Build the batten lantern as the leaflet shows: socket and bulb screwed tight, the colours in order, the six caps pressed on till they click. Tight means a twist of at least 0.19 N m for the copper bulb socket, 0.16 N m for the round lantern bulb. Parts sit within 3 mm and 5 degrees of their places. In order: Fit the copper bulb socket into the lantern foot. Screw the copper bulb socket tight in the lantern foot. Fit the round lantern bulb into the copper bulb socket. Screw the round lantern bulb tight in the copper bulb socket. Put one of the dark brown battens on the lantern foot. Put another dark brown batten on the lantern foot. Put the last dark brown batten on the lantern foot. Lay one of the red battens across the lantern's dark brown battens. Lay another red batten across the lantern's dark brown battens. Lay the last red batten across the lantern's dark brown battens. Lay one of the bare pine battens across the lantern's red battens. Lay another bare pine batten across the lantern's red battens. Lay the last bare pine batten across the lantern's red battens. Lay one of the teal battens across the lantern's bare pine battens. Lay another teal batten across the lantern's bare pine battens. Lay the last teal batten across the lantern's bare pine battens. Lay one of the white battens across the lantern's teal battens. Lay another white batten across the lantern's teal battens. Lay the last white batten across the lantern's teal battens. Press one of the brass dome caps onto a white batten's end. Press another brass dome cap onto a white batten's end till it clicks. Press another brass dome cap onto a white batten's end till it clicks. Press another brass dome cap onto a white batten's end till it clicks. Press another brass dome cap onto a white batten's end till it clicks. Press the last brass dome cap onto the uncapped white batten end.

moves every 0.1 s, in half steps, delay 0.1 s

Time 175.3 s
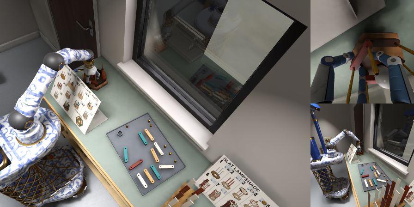C557 R433836502500600500526500597043t500470647i525515646m475515646e404728441

R501404496
R512400486500506500500
R526412472500514500500
R551452445498528501500
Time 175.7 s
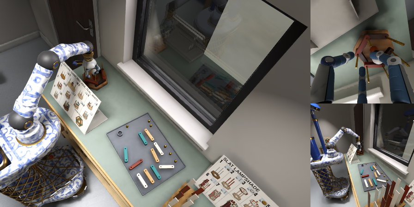C557 R435816500501600501529499596044t500470647i526515647m474515647e401720434

R572492421498538501500
R581512411500542502500
R581516407500544500500
R578518406498544500500
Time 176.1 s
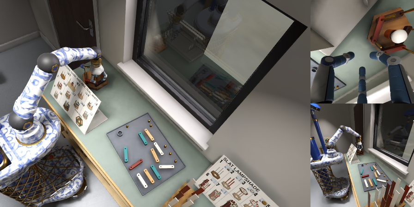C557 R450814482500600500555500584044t500470647i526515647m474515647e404714426

R576520406498544500500
R576520404500544500500
R575518401500544500500
R571520400500542500500
